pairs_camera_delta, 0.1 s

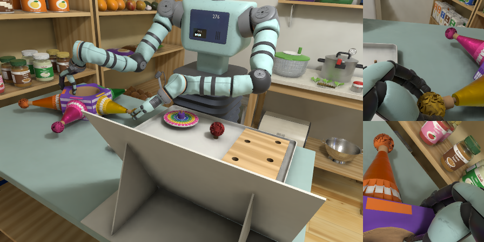R -482 -129 1051, -6 89 45, -92 -23 32, 36, tips 13 14 105, 18 62 106, 4 63 105. L -177 -35 961, -71 34 62, 38 -55 74, 34, tips 12 -14 104, 18 -60 105, 3 -61 105. Base. Camera 470, 6 -89 -45

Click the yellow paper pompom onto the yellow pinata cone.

R: position x=+0 y=+1 z=+1 grip=-15 thumb thumb_x=+0 thumb_y=+7 thumb_z=-1 index index_x=+0 index_y=-5 index_z=-2 middle middle_x=+0 middle_y=-1 middle_z=-1 | L: position x=+0 y=+0 z=+0 grip=-15 thumb thumb_x=-1 thumb_y=-7 thumb_z=-1 index index_x=+0 index_y=+3 index_z=-1 middle middle_x=+0 middle_y=+4 middle_z=-1 | base forward=+0 left=+0 turn_left=+0.0
